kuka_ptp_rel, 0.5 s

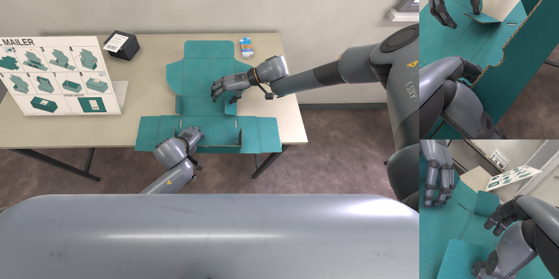R joints 78 42 -128 71 28 44 43, 563 -56 883, 0 33 -94, 0 94 33, 56, tips 17 11 123, 27 83 125, 6 83 125, -16 83 121. L joints -13 26 -48 116 -14 -55 35, 383 60 817, 3 0 -100, -93 36 -3, 96, tips 18 8 122, 29 -106 124, 6 -107 125, -18 -107 121. Torso joints 753. Base. Head 0 65. Camera 106 1 1485, 42 0 -91, 0 -100 0

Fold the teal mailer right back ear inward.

R: PTP_REL {A1 -4.51, A2 -8.92, A3 -0.08, A4 -12.47, A5 1.58, A6 2.55, A7 1.18}
R: GRIP(54.4)
R: SET_thumb({thumb_x 0.2, thumb_y 0.9, thumb_z 1.0})
